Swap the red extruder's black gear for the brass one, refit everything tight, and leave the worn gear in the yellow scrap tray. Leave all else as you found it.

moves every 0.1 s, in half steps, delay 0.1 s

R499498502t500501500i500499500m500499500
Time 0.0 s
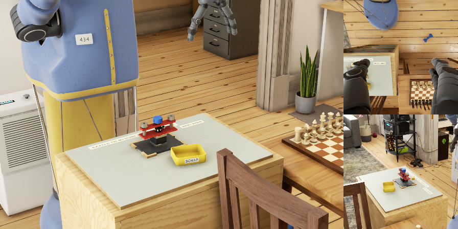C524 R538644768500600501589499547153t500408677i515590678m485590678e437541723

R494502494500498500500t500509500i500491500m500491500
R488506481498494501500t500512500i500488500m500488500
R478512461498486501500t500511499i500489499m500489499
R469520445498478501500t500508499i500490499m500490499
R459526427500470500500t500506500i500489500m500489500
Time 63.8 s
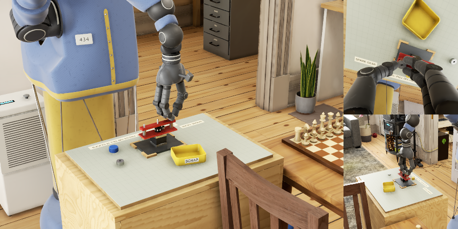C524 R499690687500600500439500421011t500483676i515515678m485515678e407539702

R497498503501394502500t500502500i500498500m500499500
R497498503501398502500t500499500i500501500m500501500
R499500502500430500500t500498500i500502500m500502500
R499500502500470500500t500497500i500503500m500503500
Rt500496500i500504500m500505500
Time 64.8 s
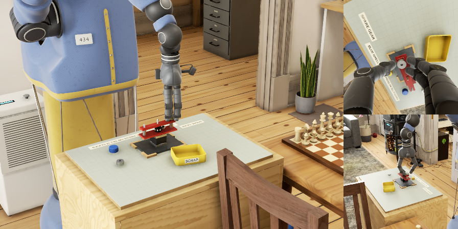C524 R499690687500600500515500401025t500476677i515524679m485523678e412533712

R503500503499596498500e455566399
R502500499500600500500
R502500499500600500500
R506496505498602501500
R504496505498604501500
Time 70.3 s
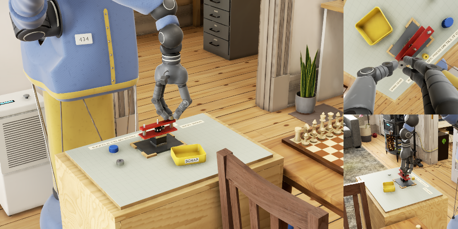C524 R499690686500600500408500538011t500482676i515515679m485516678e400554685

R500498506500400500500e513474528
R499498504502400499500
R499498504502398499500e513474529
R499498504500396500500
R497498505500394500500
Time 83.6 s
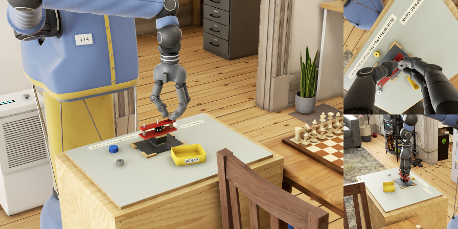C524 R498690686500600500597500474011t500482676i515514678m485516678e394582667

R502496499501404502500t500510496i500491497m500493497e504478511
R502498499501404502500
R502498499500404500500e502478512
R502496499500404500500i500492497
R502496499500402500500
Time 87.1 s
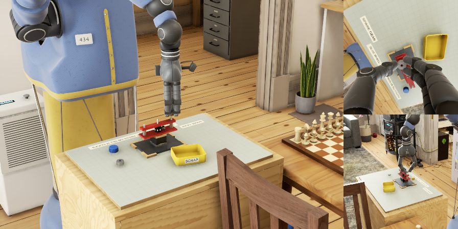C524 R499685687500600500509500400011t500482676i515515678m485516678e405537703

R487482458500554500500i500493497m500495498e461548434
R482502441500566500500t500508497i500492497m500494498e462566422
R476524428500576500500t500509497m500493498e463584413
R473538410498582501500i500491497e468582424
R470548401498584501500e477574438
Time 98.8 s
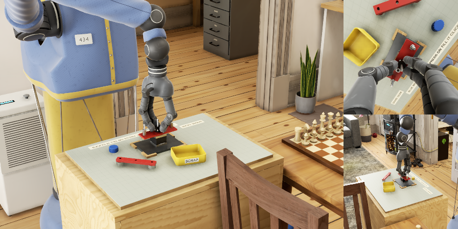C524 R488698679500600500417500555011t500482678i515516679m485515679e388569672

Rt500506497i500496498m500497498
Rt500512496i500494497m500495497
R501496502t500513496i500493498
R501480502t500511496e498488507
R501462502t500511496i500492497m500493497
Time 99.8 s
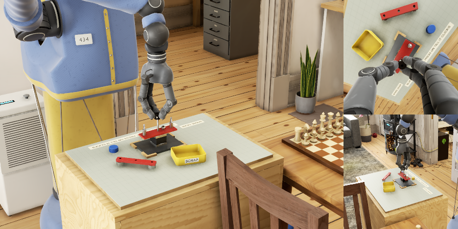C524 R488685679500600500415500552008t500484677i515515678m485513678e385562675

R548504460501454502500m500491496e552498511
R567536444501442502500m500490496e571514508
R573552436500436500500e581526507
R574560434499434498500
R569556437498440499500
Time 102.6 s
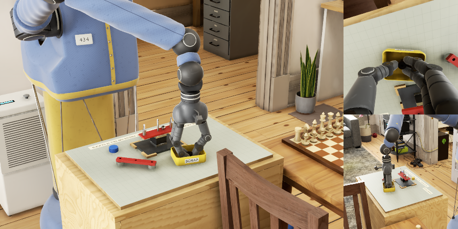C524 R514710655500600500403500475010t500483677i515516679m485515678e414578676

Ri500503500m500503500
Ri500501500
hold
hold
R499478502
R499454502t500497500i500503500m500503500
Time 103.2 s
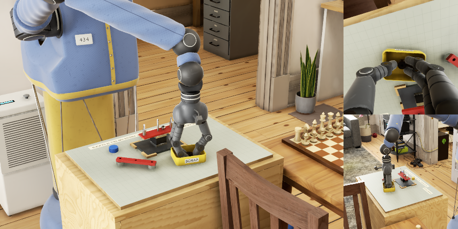C524 R514710655500600500403500475017t500479677i515519679m485519678e414578676

R501430502t500496500i500504500m500505500
R499418504
R495422510
R488434516500502500500t500499499
R479450527500504500500
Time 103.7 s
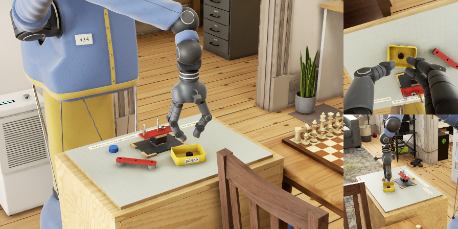C524 R512692656500600500403500475025t500476677i515523679m485523679e411569679

R469460535500504500500
R456474547501504502500
R447482558501506502500e456478499
R436492572501506502500
R425494583500504500500
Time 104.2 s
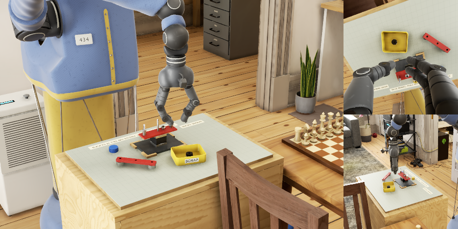C524 R502685668500600500402500480026t500475676i515523679m485523679e399561680

R420498587500506500500
R423498582502506501500e439490493
R438504571502506501500
R451512559
R462524545502504501500
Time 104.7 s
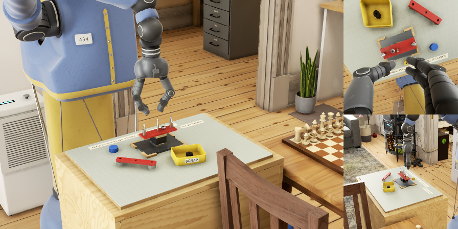C524 R483685688501600499401501485026t500475676i515523679m485524679e382557678

R471534534502504501500
R480550523501504502500
R490560516
R497556509501502502500e518532482
R499544504e512526486
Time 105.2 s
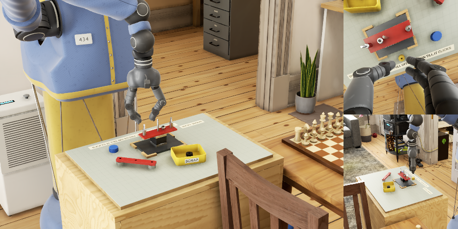C524 R476698695500600500401500488026t500475676i515523679m485524679e380563674

R501524502e505518490
Re500510494
hold
hold
hold
R501498502
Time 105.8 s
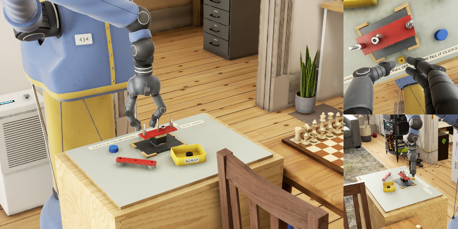C524 R476703695500600500401500488026t500475676i515523679m485524679e382566673

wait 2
R501516502
R501536502t500503500i500494499m500495499
R501542502t500504500m500494499
R501534502t500504501i500494500m500494500
R499518502499500498500t500504500i500495500m500495500
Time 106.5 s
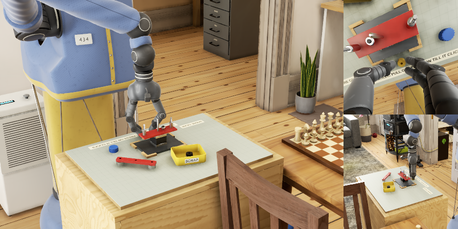C524 R476709695499600500401499488020t500477676i515519678m485520678e384570671

Rt500505500i500495500m500495500
Rt500505500i500495500m500495500
Rt500500499i500495500m500495500
Rt500502499i500498499m500498499
Rt500506497i500497498m500496498
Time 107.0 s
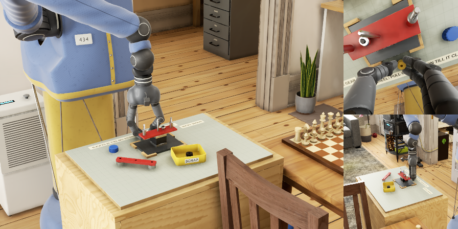C524 R476711695500600500401500488011t500481677i515514679m485515679e384572670

R501496502t500511496i500495497m500495497
R501482504t500511496m500494497
R501462504500502500500i500494498m500493497e491478511
R502440501500510500500e484466515
R504424499500522500500t500508497e478464517
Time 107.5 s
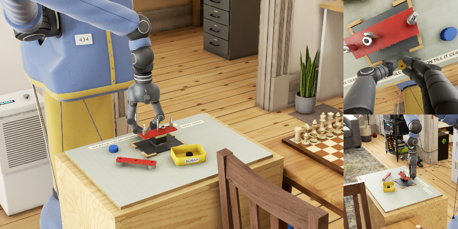C524 R476708695500600500401500488008t500483676i515513678m485514678e383570671

R508422493500534500500e477470515
R512428486500542500500e486476515
R522438475500548500500
R531448463501552502500
R538462455501550502500
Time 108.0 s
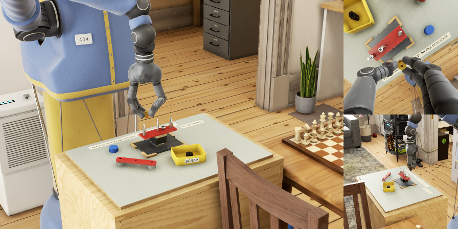C524 R478691692501600500401501516008t500483676i515513678m485514678e379561675

R542472452498544501500
R536490460498534501500
R523504474498522501500
R511506488498512499500
hold
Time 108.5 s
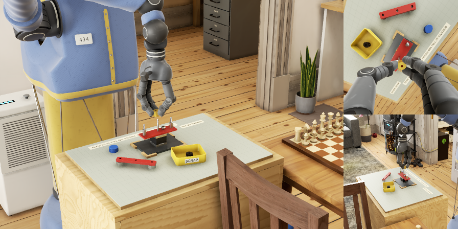C524 R488685680500600501416499554008t500483676i515513678m485514678e384563675

hold
hold
hold
hold
hold
R501498502
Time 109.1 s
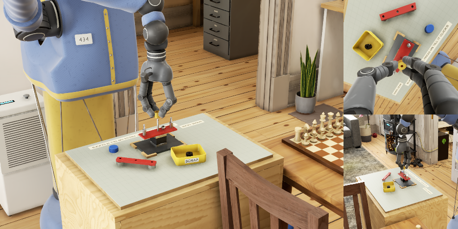C524 R488685679500600500417500555008t500483676i515513678m485514678e384564674

R502502501
R504506501
R504508501e508504500
R502508501
R501508504
R499506502
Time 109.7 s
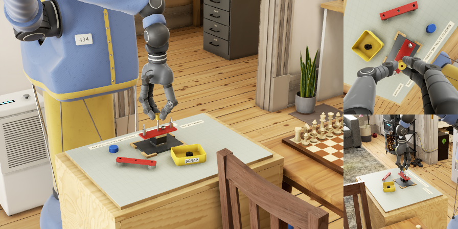C524 R489687679500600500417500555008t500483676i515513678m485514678e385564674

hold
hold
hold
R501512504
R501526504
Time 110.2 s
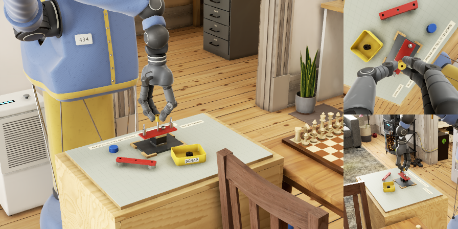C524 R488688679500600500417500555008t500483676i515513678m485514678e385565674

R501534502
R501532502
R501528504
R501520504
R501508504
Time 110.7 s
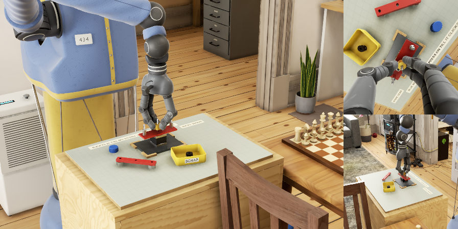C524 R488697679500600500417500555008t500483676i515513678m485514678e387570671

hold
hold
Rt500506498i500495498m500494498
Rt500502499i500498499m500498499
Rt500499500i500501500m500501500
Rt500498500i500502500m500502500
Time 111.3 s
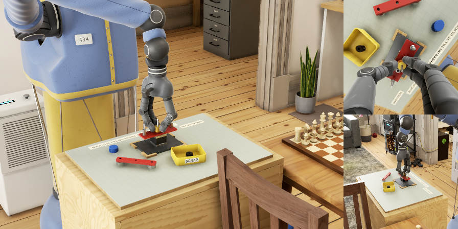C524 R488698679500600500417500555009t500482676i515513678m485515678e387571671

Rt500498500i500502500m500502500
hold
R501496502i500501500
R501480502t500501500
R501462502t500498500i500505500m500504500
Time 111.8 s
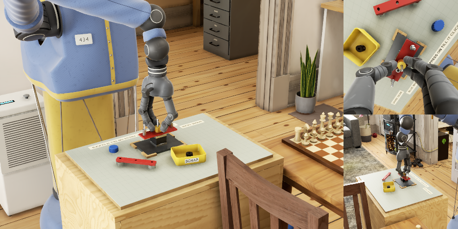C524 R488698679500600500417500555014t500480676i515516678m485517678e387571671

R501452502500502500500t500493500i500509500m500508500e491474513
R497454497501506502500i500509500m500508500
R484462467501518502500
R468474435500534500500
R456484409500550500500
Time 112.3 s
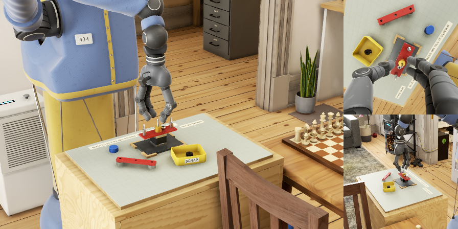C524 R486687674500600500422500563029t500474676i515525678m485525678e384565673

R449490403500560500500
R457496413498568501500e457522484
R463502428498572501500e468524485
R473512446498572501500e478532482
R478524455498570501500e483540478
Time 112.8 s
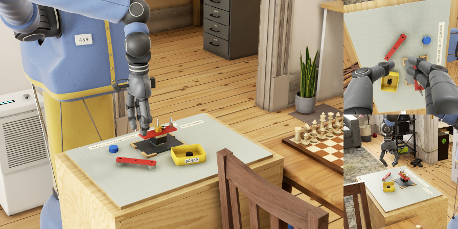C524 R474686651500600501471499596030t500473676i515526678m485525678e371570669

R484538467498562501500e491544478
R490548480498554501500e495544478
R496550493498540501500
R499540498498526501500
R501522502498512501500
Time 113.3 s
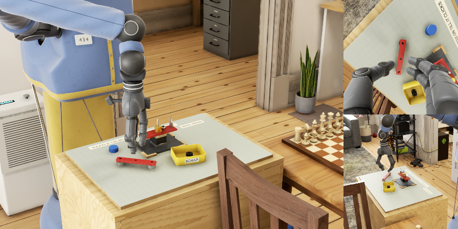C524 R471697644500600501517499598030t500473676i515526678m485525678e368580664

hold
hold
hold
R501498504
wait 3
R499518504500502500500
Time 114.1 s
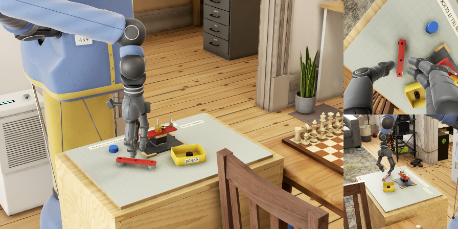C524 R471700644500600500523500597030t500473676i515526678m485525678e369583663

R499540504500504500500t500503500i500496500m500496500
R499548502500504500500t500504500i500495500
R501538502t500504500i500495500m500495500
R501520504t500504500i500495500m500495500
R501504504t500504500i500495500m500495500
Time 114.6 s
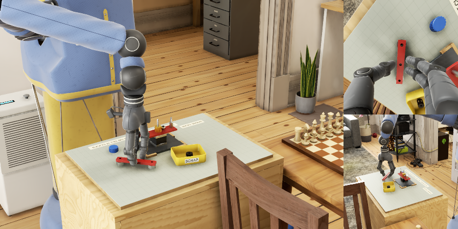C524 R471709644500600500525500597022t500477676i515521678m485522678e369588661

Rt500504500i500495500m500495500
Rt500499500i500495500m500499500
Rt500503499i500497499m500498499
Rt500508497i500495498m500495498
R501494502t500513495i500493496m500492497
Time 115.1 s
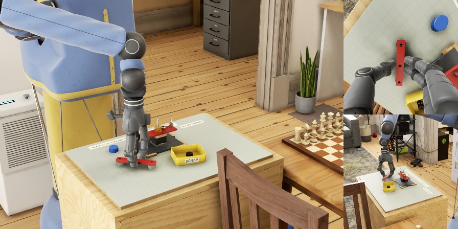C524 R471710645500600500525500597017t500478677i515517679m485518678e369589660

R501476502500496500500e497486505
R501454504500490500500i500491497m500491497
R503434510500480500500
R507428515500472500500
R512432526500464500500
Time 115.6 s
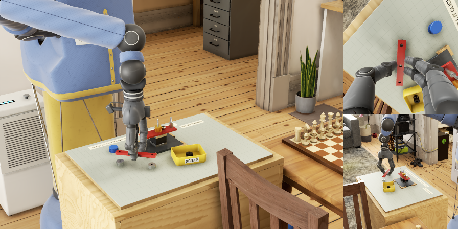C524 R471702645500600500517500599014t500481676i515517678m485517678e368584662

R519442542501460502500e515458521
R528452556501458502500e523460520
R536458571500456500500e529464520
R542464590500454500500
R545466599500458500500
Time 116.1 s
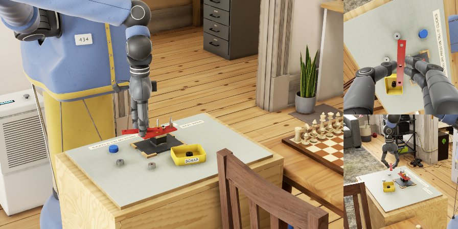C524 R477688657500600500480500598014t500481676i515517678m485517678e372572668

R543478593500462500500
R538492576502468501500
R526510553502476501500e533500505
R515522529502486499500e518508499
R504516513e506510494
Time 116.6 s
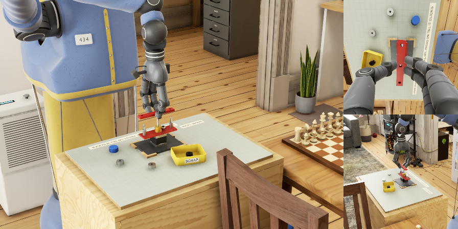C524 R486684677500600500451500587014t500481676i515517678m485517678e383567672

R500504506500498500500
hold
hold
hold
hold
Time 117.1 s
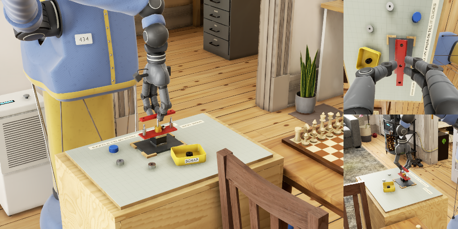C524 R487687679500600500447500585014t500481676i515517678m485517678e384567672

hold
R501498502
R501502502
R501506502
R501508502
R501508502
R501508504
